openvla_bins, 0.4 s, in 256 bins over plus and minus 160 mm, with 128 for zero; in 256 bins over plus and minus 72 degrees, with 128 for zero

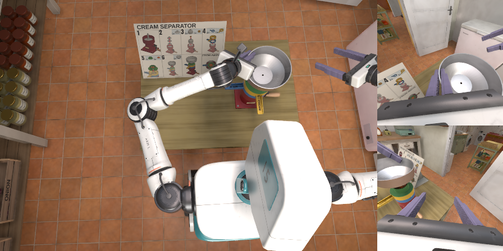R 544 -262 990, -51 -49 70, 78 -61 14, 92. L 242 -277 992, 54 -45 72, 81 52 -28, 7. Base. Camera 1979, 0 -23 -97

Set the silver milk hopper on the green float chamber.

128 128 128 128 128 128 183 129 132 142 127 128 128 0 128 128 128
